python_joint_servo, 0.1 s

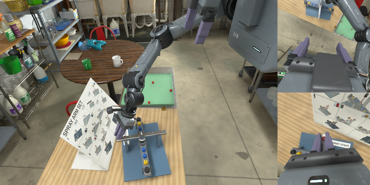R joints 66 8 -94 62 -42 -30 -71, 627 29 995, 47 19 -86, 35 -94 -1, 14. L joints 150 25 -97 127 -62 43 -155, 306 25 1454, 15 -13 -98, 1 -99 13, 94. Torso joints 626. Base. Camera 538 587 1687, -4 -78 -63, -99 12 -8
right.servo_j([1.158, 0.142, -1.633, 1.081, -0.735, -0.520, -1.242])
right.gripper.move(0.014)
left.servo_j([2.613, 0.436, -1.693, 2.209, -1.085, 0.749, -2.706])
left.gripper.move(0.094)
torso.move(0.626)
base.move(0.000, 0.000, 0.000)

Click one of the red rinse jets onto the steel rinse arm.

right.servo_j([1.151, 0.137, -1.640, 1.067, -0.721, -0.516, -1.250])
right.gripper.move(0.000)
